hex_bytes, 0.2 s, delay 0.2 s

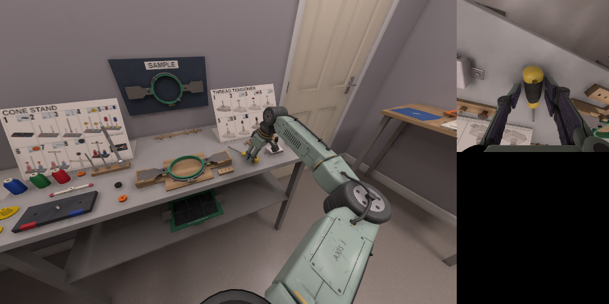R 118 459 602, -23 94 23, -70 0 -71, 44. Base. Camera 480, 0 59 81, 100 0 0

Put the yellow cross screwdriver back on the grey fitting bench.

7F3831661800800800A12800800800
